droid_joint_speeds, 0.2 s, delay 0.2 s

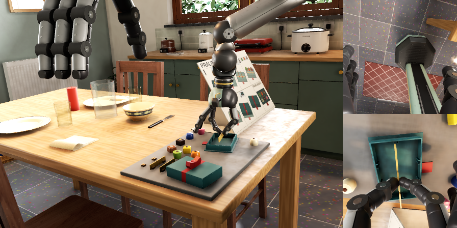R joints 101 63 -126 98 -61 1 117, 501 -422 61, 6 1 -100, 99 10 6, 0, tips 0 -10 144, 23 82 143, 0 5 147, -23 82 143. L joints -26 139 50 122 -73 42 -109, 424 237 388, 0 0 -100, 0 -100 0, 126, tips 0 76 145, 23 -74 147, 0 -74 147, -23 -74 147. Torso joints 720. Base. Camera 172 562 424, 44 -85 -28, -89 -44 -7

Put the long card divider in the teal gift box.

[-0.29, 0.12, 0.29, 0.22, 0.05, -0.52, 0.02, 1.00, 0.000, 0.000, 0.000, 0.000, 0.000, 0.000, 0.000, 0.000, 0.000, 0.000, 0.000, 0.000, -0.03, -0.01, 0.00, 0.03, 0.02, -0.04, 0.03, 0.00, 0.000, 0.000, 0.000, 0.000, 0.000, 0.000, 0.000, 0.000, 0.000, 0.000, 0.000, 0.000, 0.016, 0.000, 0.000, 0.00]
